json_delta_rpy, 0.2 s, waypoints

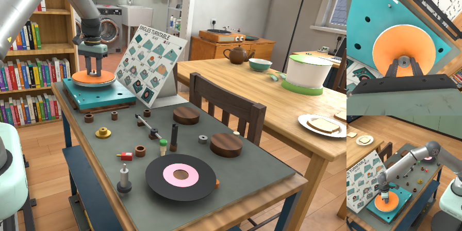R 450 444 904, 0 0 -100, -64 77 0, 35. Base. Camera 155 -609 1249, 51 74 -44, 85 -53 8

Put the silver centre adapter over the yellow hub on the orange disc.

{"arm": {"position": {"x": -0.1, "y": -0.1, "z": 0.3}, "grip": 0.43}, "base": {"forward": 0.0, "left": -0.1, "turn_left": 0.0}}
